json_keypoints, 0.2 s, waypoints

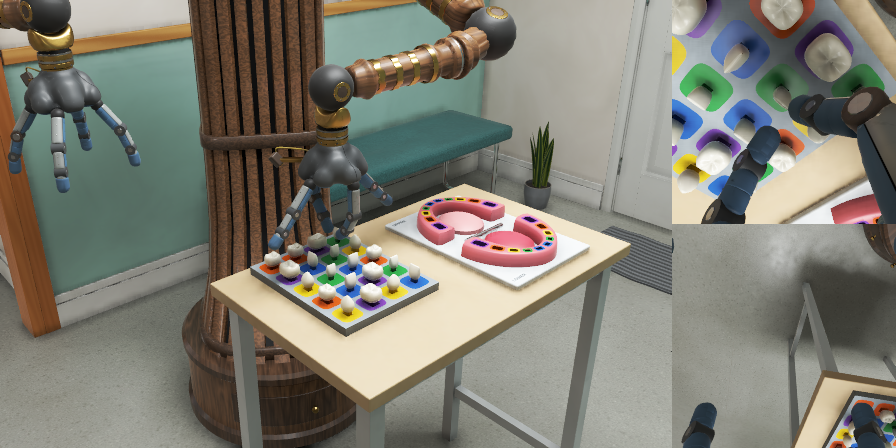R 556 -378 231, 0 0 -100, 0 100 0, 195, tips 0 -110 179, 109 0 179, 0 109 179, -109 0 179. L 632 108 87, 0 0 -100, -84 -54 0, 17, tips 0 19 179, 145 0 158, 0 -18 178, -145 0 158. Base. Camera 1859 -44 689, -89 11 -43, 13 99 -2
{"right": {"points": [556.8, -378.1, 350.8, 556.5, -485.6, 230.7, 556.5, -270.2, 231.0], "thumb": [0.0, -109.6, 178.9], "index": [109.4, 0.0, 179.0], "middle": [0.0, 109.4, 179.0], "ring": [-109.4, 0.0, 179.0]}, "left": {"points": [631.9, 107.5, 206.5, 616.1, 98.0, 86.5, 647.2, 118.0, 86.5], "thumb": [0.0, 18.7, 178.8], "index": [145.1, 0.0, 158.4], "middle": [0.0, -17.8, 178.2], "ring": [-145.1, 0.0, 158.4]}, "base": [0.0, 0.0, 0.000]}

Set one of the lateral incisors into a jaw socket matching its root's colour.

{"right": {"points": [556.7, -378.0, 350.8, 556.5, -485.6, 230.7, 556.5, -270.2, 230.9]}, "left": {"points": [633.1, 107.5, 194.8, 617.2, 97.9, 74.8, 648.5, 118.2, 74.9], "thumb": [0.0, 18.4, 178.8], "index": [146.4, 0.0, 157.9], "middle": [0.0, -18.4, 178.4], "ring": [-146.4, 0.0, 157.9]}, "base": [-0.1, -0.1, -0.001]}
